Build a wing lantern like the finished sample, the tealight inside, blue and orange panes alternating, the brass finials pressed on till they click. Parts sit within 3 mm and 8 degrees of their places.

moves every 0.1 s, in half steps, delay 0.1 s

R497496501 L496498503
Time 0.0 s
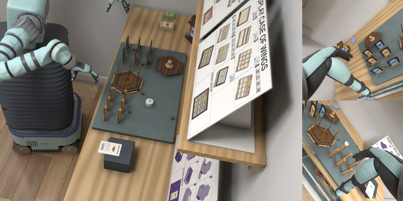C550 R456792519500600500600500506081t513490603i518589604m503590605e366769497 L486778628500600500400500494081t513510603i518411604m503410605e446722700

hold
Li501500500
R498496504 L499496502m501500500
Li502500500m502500500
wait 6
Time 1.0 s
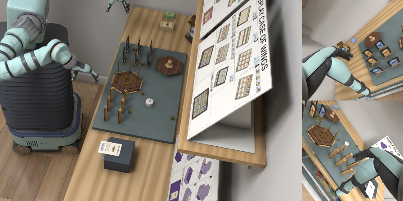C550 R456792519500600500600500506081t513490603i519589604m504590605e366769497 L486778628500600500400500494081t513510603i520411604m505411605e446722700

Ri501500500
Rm501500500
Ri502500500m502500500
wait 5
B500496499
B502487495
B503475491
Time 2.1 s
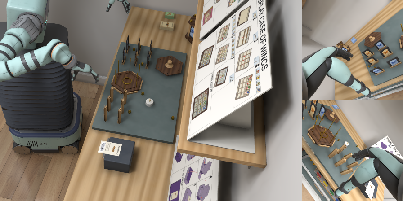C550 R456792519500600499600500505081t513490603i520589604m505590605e365769494 L486778628500600500400500495081t513510603i520411604m505411605e447722697

B504463487
B506452483
B507445480
B507440479
